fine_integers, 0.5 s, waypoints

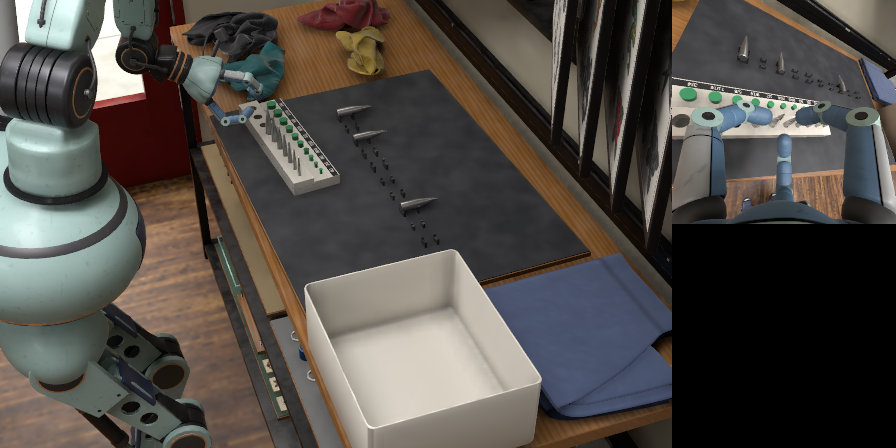R 360 227 130, 82 -28 -50, -31 -95 1, 30, tips 0 -23 133, 20 11 132, -20 12 132. Base. Camera -42 -1422 1151, 25 74 -62, 94 -34 -3
35993,22740,13037,25519,-4020,14751,2974,0,-2271,13266,1957,1132,13242,-2007,1183,13226,0,0,0

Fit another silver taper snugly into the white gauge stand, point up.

40467,20911,12924,31099,-1885,7977,2966,0,-2265,13266,1965,1128,13235,-1984,1176,13213,1,20,0
